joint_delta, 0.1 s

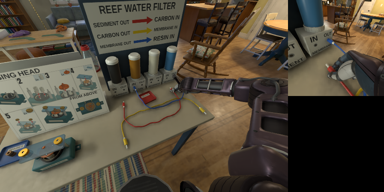R joints 95 60 -121 92 -134 43 -51, 592 -336 13, 38 39 -84, 54 -83 -14, 8, tips 18 25 106, 17 50 106, 4 42 100, -8 32 50, -18 32 46. Torso joints 574. Base. Camera 132 -24 499, 67 -15 -72, -23 -97 0

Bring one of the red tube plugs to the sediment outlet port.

R518471498454571491431492t494520493i499494499m500497499r500500500l500500500 B500500500
